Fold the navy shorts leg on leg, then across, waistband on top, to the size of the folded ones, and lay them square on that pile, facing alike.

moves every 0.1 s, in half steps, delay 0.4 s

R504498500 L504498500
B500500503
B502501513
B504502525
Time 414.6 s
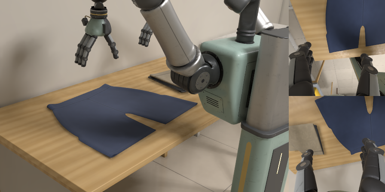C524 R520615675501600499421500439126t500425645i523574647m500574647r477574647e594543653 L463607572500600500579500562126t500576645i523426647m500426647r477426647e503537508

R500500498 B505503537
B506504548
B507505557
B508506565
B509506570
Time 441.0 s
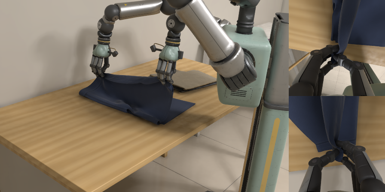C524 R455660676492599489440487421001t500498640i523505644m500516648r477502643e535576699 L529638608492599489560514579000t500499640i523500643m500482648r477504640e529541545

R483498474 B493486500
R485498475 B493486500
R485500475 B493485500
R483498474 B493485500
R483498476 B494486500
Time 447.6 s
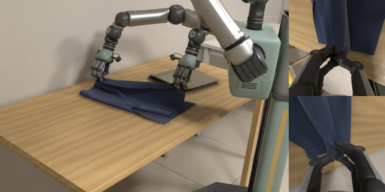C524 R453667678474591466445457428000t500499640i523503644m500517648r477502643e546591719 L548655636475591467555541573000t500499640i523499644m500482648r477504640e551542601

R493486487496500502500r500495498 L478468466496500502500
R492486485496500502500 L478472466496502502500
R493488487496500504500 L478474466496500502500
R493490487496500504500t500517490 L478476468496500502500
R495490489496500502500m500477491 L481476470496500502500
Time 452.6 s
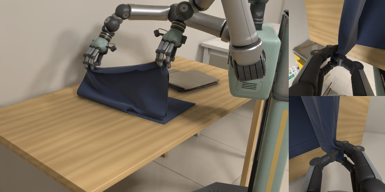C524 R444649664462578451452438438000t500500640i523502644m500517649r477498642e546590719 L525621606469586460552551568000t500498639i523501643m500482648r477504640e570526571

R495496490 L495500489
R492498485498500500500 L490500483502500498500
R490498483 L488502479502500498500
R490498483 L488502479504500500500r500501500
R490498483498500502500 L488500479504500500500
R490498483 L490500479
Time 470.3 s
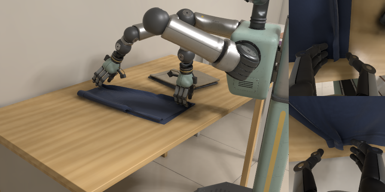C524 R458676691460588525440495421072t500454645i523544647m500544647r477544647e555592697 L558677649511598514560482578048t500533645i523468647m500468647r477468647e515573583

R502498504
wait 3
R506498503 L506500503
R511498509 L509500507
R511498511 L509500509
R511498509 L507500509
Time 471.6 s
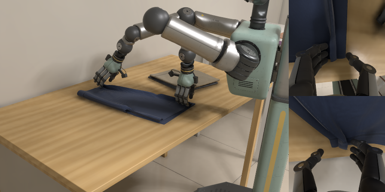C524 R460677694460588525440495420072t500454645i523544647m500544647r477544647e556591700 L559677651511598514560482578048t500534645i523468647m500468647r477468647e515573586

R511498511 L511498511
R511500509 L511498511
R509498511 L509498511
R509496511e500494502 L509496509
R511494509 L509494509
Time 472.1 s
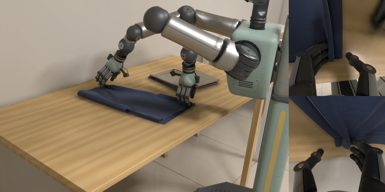C524 R462677696460588525440495421072t500454645i523544647m500544647r477544647e557589705 L561678654510598514560483578048t500534645i523468647m500468647r477468647e516573590

R511492509 L509494509
R509494511 L509496509
R509494511 L509496511
R511494511 L509494511
R511496511 L511496509
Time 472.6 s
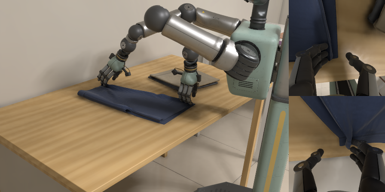C524 R464676699460588525440495420072t500454645i523545647m500544647r477544647e558587708 L563677657510598514560483578048t500534645i523468647m500468647r477468647e516573593

R509498511 L511500509
R509500511 L509500509
R511500511 L509500509
R511500511 L509500511
R509498511 L511500511
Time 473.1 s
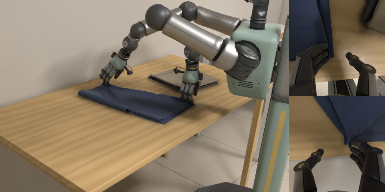C524 R466675702460588525440495421072t500454645i523545647m500544647r477544647e559585712 L565676659510598514560483578048t500534645i523468647m500468647r477468647e517572597

R511498511 L511500511
R511500511 L511500511
R511500513 L511500513
R511498513 L511500511
R511492509 L509492509
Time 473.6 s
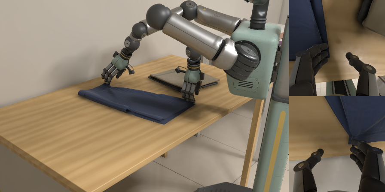C524 R468676705460588525440495420072t500454645i523545647m500544647r477544647e561585715 L568677662510599514560483578048t500534645i523468647m500468647r477468647e518573601

R509486505 L507484505
R506482503 L504482504
R504478504 L504482504
R502472502 L502474504e507480493
R502468500 L502468500
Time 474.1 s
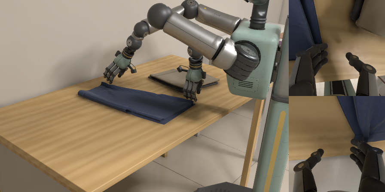C524 R471675708460588525440494421072t500454645i523545647m500544647r477544647e562583719 L570676665510598514560483578048t500534645i523468647m500468647r477468647e519573605

R502466498 L500466496
R502466496 L500466496
R500464496 L500464496498500500500
R500468498e500484486 L500468496
R502478498 L502480500
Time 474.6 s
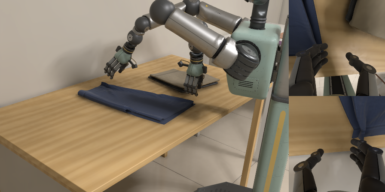C524 R471669709460588525440495420072t500454645i523545647m500544647r477544647e564580720 L570670666510598514560483578048t500534645i523468647m500468647r477468647e521568603

L502494500
hold
hold
hold
R502498500
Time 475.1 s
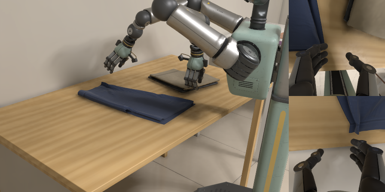C524 R471661708460588525440495421072t500454645i523545647m500544647r477544647e565575719 L570662665510599513560483578048t500534645i523468647m500468647r477468647e523563599

hold
R500498498 L502498498
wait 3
R497498490
R488498481
R483500478 L502500498
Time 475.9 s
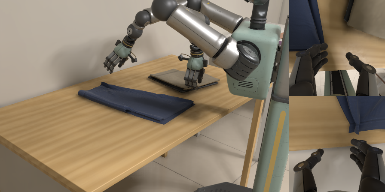C524 R471661708460588525439495421072t500454645i523545647m500544647r477544647e565575718 L570662665510599513560483578048t500534645i523468647m500468647r477468647e522563599

R481502476
R481504474
R481508474
R483512478
R486514479
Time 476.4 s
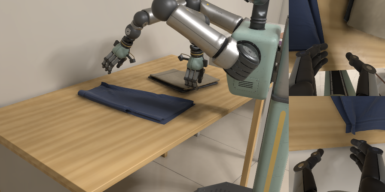C524 R469661706460588525439495421072t500454645i523545647m500544647r477544647e563577715 L570662665510599513560483578048t500534645i523468647m500468647r477468647e522563599

R486516481
R488520485500502500500
R493524489
R495526492
R498526496
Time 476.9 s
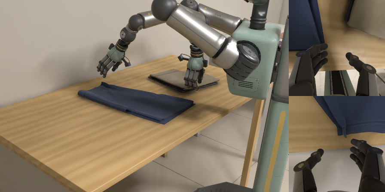C524 R463664699460588525439495421072t500454645i523545647m500544647r477544647e559582706 L570662665510599513560483578048t500534645i523468647m500468647r477468647e522563599

R500526498
R502524498
R502520500
R504512500
hold
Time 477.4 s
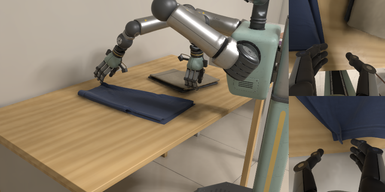C524 R460671696460588525439495421072t500454645i523545647m500544647r477544647e556588701 L570662665510599513560483578048t500534645i523468647m500468647r477468647e522563599

hold
R505496506
R507498511500498500500
R508498515
R510498515
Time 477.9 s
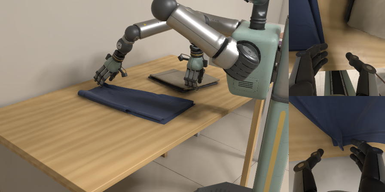C524 R460676695460588525439495421072t500454645i523545647m500544647r477544647e556590701 L570662665510599513560483578048t500534645i523468647m500468647r477468647e522563599

R509498513
R509500511
R507500513e503494506
R509500513e503494508
R509498511
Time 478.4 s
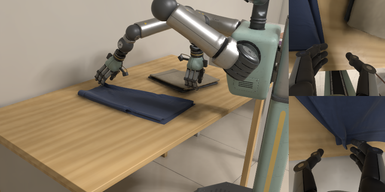C524 R461676698460588525439495421072t500454645i523545647m500544647r477544647e557589705 L570662665510599513560483578048t500534645i523468647m500468647r477468647e522563599

R511498511
R509500509
R509504507
R509506507
R509504509
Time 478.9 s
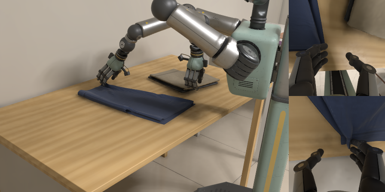C524 R463677701460588525440495421072t500454645i523545647m500544647r477544647e558588708 L570662665510599513560483578048t500534645i523468647m500468647r477468647e522563599

R507502507
R504502504
R504502502
R504502502
R504500502
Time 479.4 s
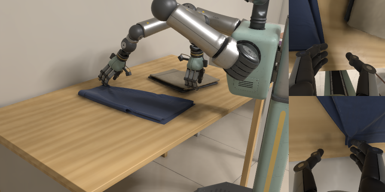C524 R465678704460588525440495421072t500454645i523545647m500544647r477544647e559587711 L570662665510599513560483578048t500534645i523468647m500468647r477468647e522563599

R504498502
R504498502i500498500
hold
R502498502
hold
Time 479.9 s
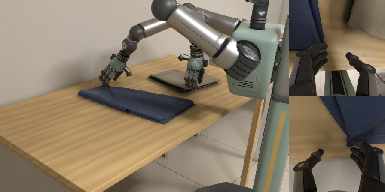C524 R465679705460588525440495421072t500454645i523545647m500544647r477544647e559588712 L570662665510599513560483578048t500534645i523468647m500468647r477468647e522563599

R504490504i500497499
R506480503
R506474503
R506474503i500500501
R504472502i500501501
R502472500
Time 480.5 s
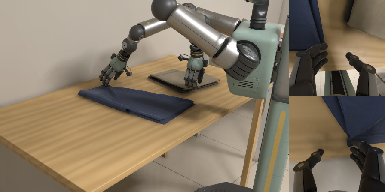C524 R466678705460588525440495421072t500454645i523545647m500544647r477544647e559587713 L570662665510599513560483578048t500534645i523468647m500468647r477468647e522563599

R502472500i500501500
R502470502
R502468502
R504470500
R504470500
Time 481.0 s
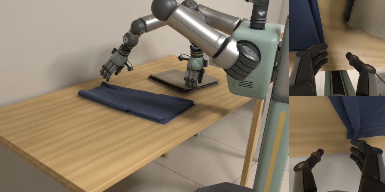C524 R466671706460588525440495420072t500454645i523544647m500544647r477544647e561583714 L570662665510599513560483578048t500534645i523468647m500468647r477468647e522563599

R502472500
R502482500
hold
hold
hold
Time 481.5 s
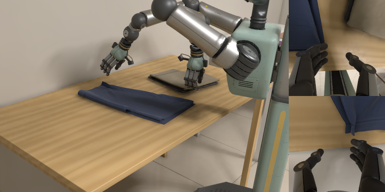C524 R467664706460588525440495420072t500454645i523544647m500544647r477544647e562579714 L570662665510599513560483578048t500534645i523468647m500468647r477468647e522563599

R504498502500494498500e502496498 L493496489500494500500
R506496501502488496500t500499500 L481494476500488500500t500501500i500499500m500499500r500499500
R506494499502486496500 L472494469498486500500
R508496497502484496500 L470496467498484500500
R508496499501482494500 L468496467498482500500t500502500i500499500m500499500r500498500
R510496499501482494500t500499500i500501500m500501500r500501500 L468494465496482500500m500499500
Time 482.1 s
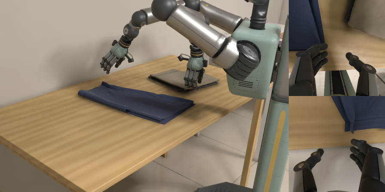C524 R467661706460589524441495420072t500454645i523544647m500544647r477544647e563577714 L569662664510599513558483579048t500534645i523468647m500468647r477468647e522563598

R512496497501480494500 L466494463496480498500t500502500i500498500m500498500r500498500e497498450
R513496495501478492500m500502500r500502500 L462494464496478500500
R515496494501476492500t500499500r500501500 L460494464496476500500t500503500i500497500m500497500r500498500
R515496492503476492500i500501500r500501500 L458496462496476500500t500502500i500499500m500499500r500499500
R517496490503476492500t500499500r500501500 L456496463496476500500t500503500i500497500m500497500r500497500
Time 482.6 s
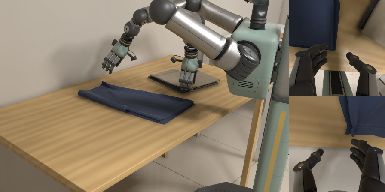C524 R468660706461590519453499412072t500454645i523544647m500544647r477544647e564575716 L561661656509599513547484587050t500535645i523467647m500467647r477467647e520564585

R521498488501476492500t500499500 L456496465496474500500t500501500i500499500m500499500r500498500
R523498487501474492500i500501500 L456496467496474500500t500503500i500497500m500497500r500497500
R525498487501474492500t500498500m500501500r500501500 L454498469496474500500t500502500i500499500m500499500r500499500
R527500485503472490500t500499500i500501500 L453498471496472500500t500504500i500497500m500497500r500497500
R530500483503472490500t500498500i500501500r500501500 L453498471496472500500t500502500i500499500m500499500r500499500e506504467
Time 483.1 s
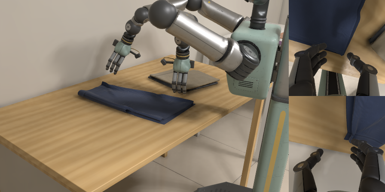C524 R472660704465593512475504403075t500453645i523545647m500546647r477545647e566573718 L549660645506599511525487596055t500537645i523465647m500465647r477465647e519565571

R532502478501472490500t500499500r500501500 L455500473496472500500t500503500i500496500m500496500r500496500
R534500478501472490500i500501500m500501500e506486495 L455500477496472500500t500501500i500498500m500498500r500498500
R534502478503474492500t500499500i500501500r500501500 L456502481496472500500t500504500i500496500m500496500r500496500
R535504474503472492500i500502500m500502500r500501500 L454504481496472500500t500502500i500499500m500499500r500499500
R537504472501472490500 L454504485496472500500t500504500i500497500m500497500r500497500
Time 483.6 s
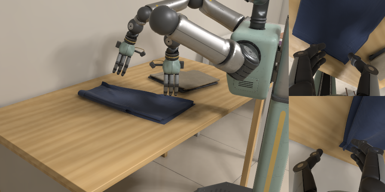C524 R477660700470595506498506400076t500452645i523546647m500546647r477546647e568570720 L537659637504599510502490600060t500540645i523462647m500462647r477462647e520567559

R539502472501474490500t500499500r500502500 L454502487496472500500t500502500i500499500m500499500r500499500
R541504471503474490500r500501500 L457504489496472500500t500504500i500496500m500496500r500496500
R541506469503474490500t500499500i500501500r500501500 L459506492496474500500t500501500i500498500m500498500r500498500
R543506467501474490500t500499500r500501500 L459506494496474500500t500503500i500496500m500496500r500496500e500492514
R543506467501474492500m500501500 L459506496496474500500t500502500i500499500m500499500r500499500e504480520
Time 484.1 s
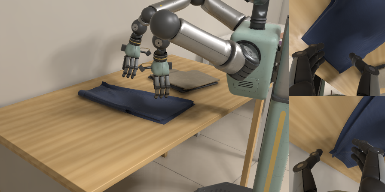C524 R486661693478597501525507403078t500451645i523547647m500547647r477547647e570566719 L523660631503600507475494597066t500543645i523459647m500459647r477459647e521570554

R543506469501476492500t500499500 L462504500496476500500t500504500i500497500m500497500r500497500e498490520
R545506467501476492500t500499500i500501500r500501500 L464506502496476500500t500502500i500499500m500499500r500499500e492502519
R541506467501478492500 L466508502498476500500t500503500i500497500m500497500r500497500e492506519
R543506467501478492500t500499500 L466510504498478500500i500498500m500498500r500498500
R541506467501478492500 L470508505496480500500t500503500i500497500m500497500r500497500
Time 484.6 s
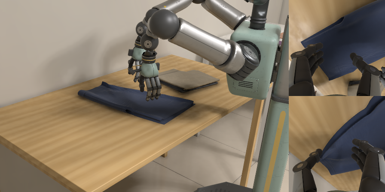C524 R498663683488599498551505414080t500450645i523549647m500548647r477548647e571563718 L509662628502600504449498586073t500546645i523455647m500455647r477455647e520569556

R541506467501480494500t500499500i500501500m500501500r500501500 L473506507496480500500t500501500i500499500m500499500r500499500
R537506472501482494500t500499500e498494482 L475506507498482500500t500502500i500498500m500498500r500498500
R535506472501484494500e498494480 L477508507498484500500
R533506474501486494500 L479506506498484500500t500502500i500498500m500498500r500498500
R530504479502488496500 L481504508498486500500t500502500m500498500
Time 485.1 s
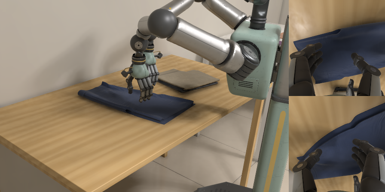C524 R510665674496600498569501428081t500450645i523549647m500549647r477549647e571561715 L499665629502600501431501573078t500549645i523453647m500453647r477453647e519570561

R517500490500492498500
R508500497
L502498502500500502500
R502498500
Lm500501500
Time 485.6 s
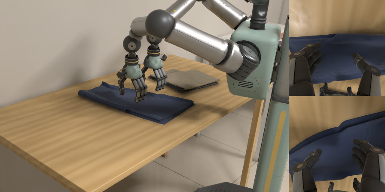C524 R518667666501600499579499439082t500449645i523550647m500549647r477550647e571560711 L492667630503600499421503561082t500551645i523451647m500451647r477451647e517572565

R500504502 L502504500
R500510502 L502508500
R502514502 L504512502
R502514502 L504514502
R502518502 L502518502500498500500
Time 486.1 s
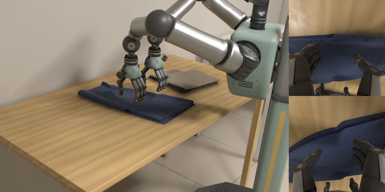C524 R519667666502600499580498440082t500449645i523550647m500549647r477550647e571560711 L492667630502600499420502560084t500552645i523451647m500450647r477450647e517572566

R500520502500498500500 L502520502
R500520502 L502520502
R500518502 L504518500
R502520502 L504518500500498502500
R502520502500498500500 L502518502
